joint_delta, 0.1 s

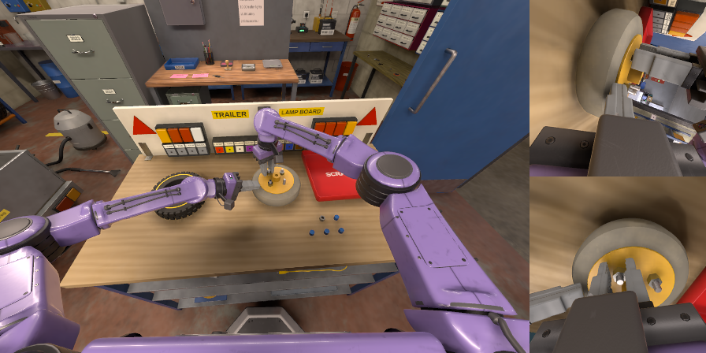R joints 97 6 81 55 -47 -105 50, 603 -18 76, 0 0 -100, 52 -86 0, 23. L joints 79 53 81 109 -50 -13 42, 538 27 67, 37 -85 -36, 14 -33 93, 0. Torso joints 735. Base. Head -1 48. Camera 127 -1 569, 67 -1 -74, -1 -100 0

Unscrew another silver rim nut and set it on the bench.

R528500446499538535804500 L505496491495497498505500 B500500500
